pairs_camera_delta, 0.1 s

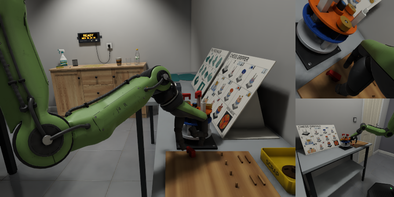R 129 131 608, 9 98 15, 94 -13 30, 26, tips 15 18 124, 15 75 125, 7 43 74, -10 40 66. Base. Camera 352, -5 -96 -27

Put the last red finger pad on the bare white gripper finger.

position x=+0 y=+2 z=+1 rotation rx=+0.0 ry=-0.2 rz=-0.1 grip=-1 thumb thumb_x=+0 thumb_y=+3 thumb_z=+0 index index_x=+0 index_y=-2 index_z=+0 middle middle_x=+0 middle_y=+0 middle_z=+0 ring ring_x=+0 ring_y=-1 ring_z=+0 | base forward=+0 left=+0 turn_left=+0.0
